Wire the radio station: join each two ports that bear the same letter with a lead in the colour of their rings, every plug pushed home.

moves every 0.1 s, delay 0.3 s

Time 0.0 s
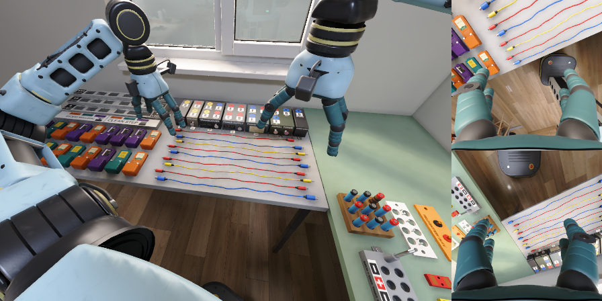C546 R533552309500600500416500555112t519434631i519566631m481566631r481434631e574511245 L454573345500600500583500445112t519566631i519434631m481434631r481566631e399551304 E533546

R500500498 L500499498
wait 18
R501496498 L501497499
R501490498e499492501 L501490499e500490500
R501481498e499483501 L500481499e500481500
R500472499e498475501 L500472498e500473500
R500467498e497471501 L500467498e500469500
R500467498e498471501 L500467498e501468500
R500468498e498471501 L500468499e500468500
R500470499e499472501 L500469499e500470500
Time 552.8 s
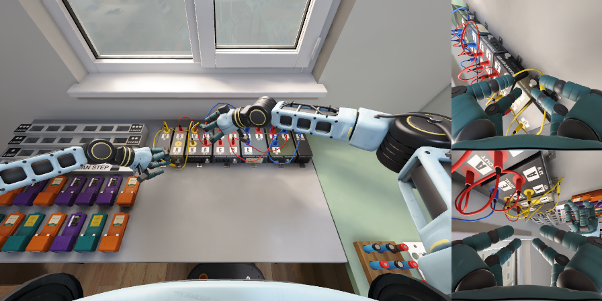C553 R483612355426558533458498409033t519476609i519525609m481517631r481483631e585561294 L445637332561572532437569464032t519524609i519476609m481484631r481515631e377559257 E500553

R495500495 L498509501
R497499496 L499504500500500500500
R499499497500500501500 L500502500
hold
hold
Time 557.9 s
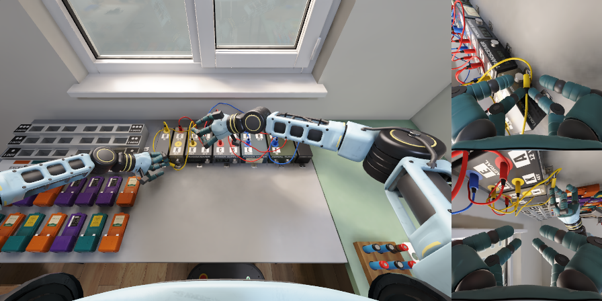C553 R477612352419550530465500406033t519476609i519525609m481517631r481483631e583569292 L441647338563569536442572463032t519524609i519476609m481490631r481510631e380566260 E500553

L504476504509516521500
L505478507509516522500
L505479508509517522500e505486514
L506481510509516522500e508487518
L506482512510516523500e509487519
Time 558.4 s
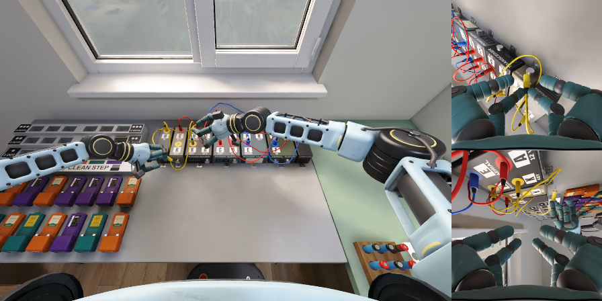C553 R477612352419550530465500406033t519476609i519525609m481517631r481483631e583569292 L441636338553578533423561479032t519524609i519476609m481491631r481509631e378559260 E500553

L508484514510517523500
L508486516510517523500
L508489518509517522500
L509492520509516522500
L509495521509516522500
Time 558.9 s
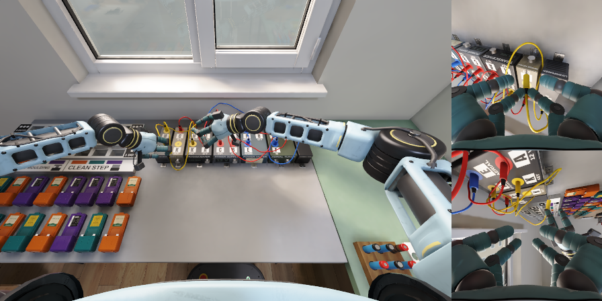C553 R477612352419550530465500406033t519476609i519525609m481517631r481483631e583569292 L443629343535587534407535506032t519524609i519476609m481491631r481509631e381554266 E500553

L509498522509515521500
L508501522507512516500
L508504521505508510500
L506505516503504505500
L504504511
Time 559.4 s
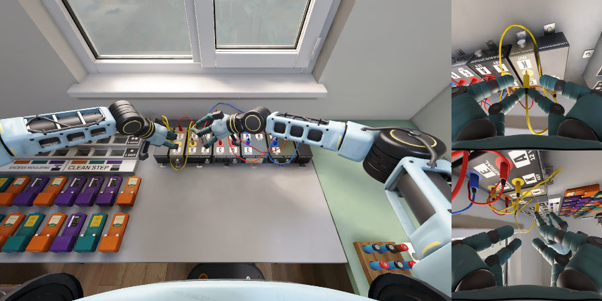C553 R477612352419550530465500406033t519476609i519525609m481517631r481483631e583569292 L446627352516591539405504530032t519524609i519476609m481491631r481509631e388552275 E500553

L502502506
L502501502
hold
hold
hold
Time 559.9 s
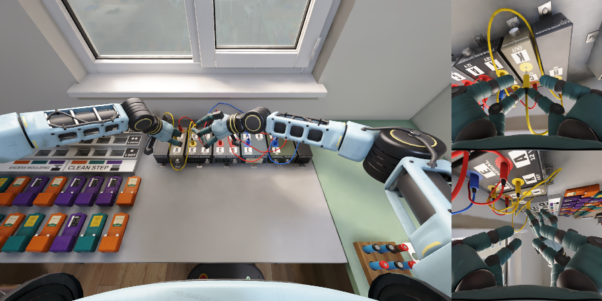C553 R477612352419550530465500406033t519476609i519525609m481517631r481483631e583569292 L447629357512590541406497535032t519524609i519476609m481491631r481509631e393552281 E500553

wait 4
L500502500503500500500
L500505499506500499500e498500498
L500507499507500499500
L500507498506500499500
L501506498504500499500
L501506498
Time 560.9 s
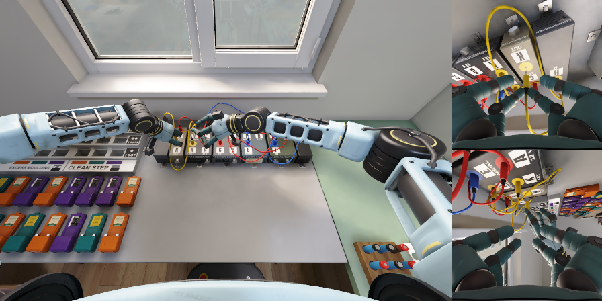C553 R477612352419550530465500406033t519476609i519525609m481517631r481483631e583569292 L447630358513589543406497534032t519524609i519476609m481491631r481509631e393553281 E500553

hold
L501503499501500500500
hold
hold
hold
